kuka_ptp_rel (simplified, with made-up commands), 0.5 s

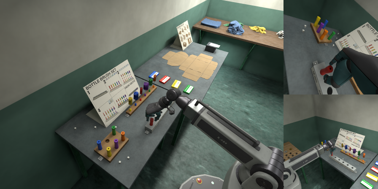R joints 9 97 42 25 -72 -48, 637 -14 87, -2 -3 -100, 81 58 -4, 17, tips 15 22 122, 15 73 123, 6 36 87, -8 32 78, -18 32 70. Torso joints 503. Base. Camera 353 583 874, 39 -64 -66, -82 -57 6

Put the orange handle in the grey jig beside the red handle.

PTP_REL {A1 -1.41, A2 4.26, A3 9.1, A4 -1.21, A5 -3.18, A6 3.34}
GRIP(16.9)
